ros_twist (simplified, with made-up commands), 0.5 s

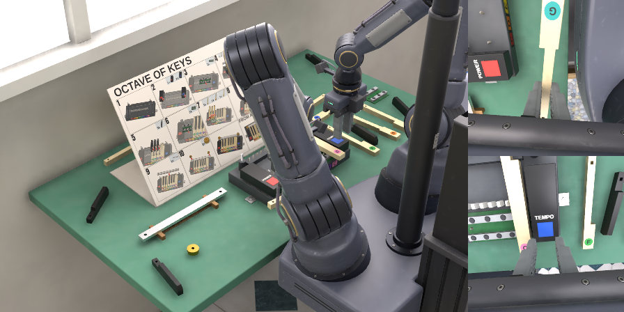R 301 -185 92, 1 0 -100, 0 -100 0, 26. L 235 81 83, 1 1 -100, -99 15 0, 11. Base. Camera -619 1057 1132, 59 -55 -59, -70 -72 -2

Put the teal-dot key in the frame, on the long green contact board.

right_twist: {linear: {x: 0.097, y: -0.147, z: -0.028}, angular: {x: 0.00, y: 0.01, z: -0.03}}
right_gripper: {position: 0.026}
left_twist: {linear: {x: 0.177, y: -0.193, z: 0.060}, angular: {x: -0.01, y: 0.01, z: -1.74}}
left_gripper: {position: 0.000}
cmd_vel: {linear: {x: 0.000, y: 0.000}, angular: {z: 0.000}}
